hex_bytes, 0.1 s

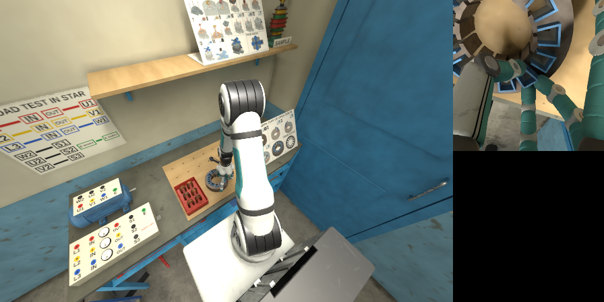R -8 820 512, -2 100 3, 100 2 9, 15, tips 0 -18 146, 94 -31 143, 9 11 146, -8 11 146, -89 -29 145. Base. Camera 886, 0 75 66, 100 0 0

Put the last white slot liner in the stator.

8007FC7FA800800800E9D8007D881480080080080682080D7F981A80D800800800800800800
